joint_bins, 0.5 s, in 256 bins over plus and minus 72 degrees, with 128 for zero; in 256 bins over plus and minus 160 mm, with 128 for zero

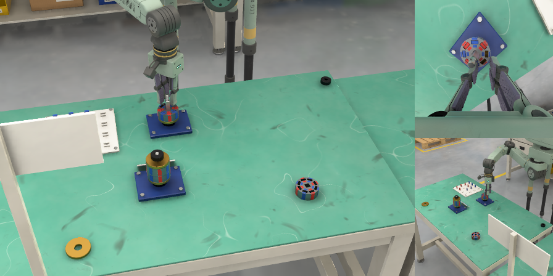R joints 102 105 -82 127 -74 87 71, 530 -221 80, 0 0 -100, -72 -70 0, 23. Torso joints 619. Base. Camera 1831 -388 1088, -73 16 -67, 21 98 0

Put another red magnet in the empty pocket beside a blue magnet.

129 133 141 122 140 137 117 49 128 128 128 128
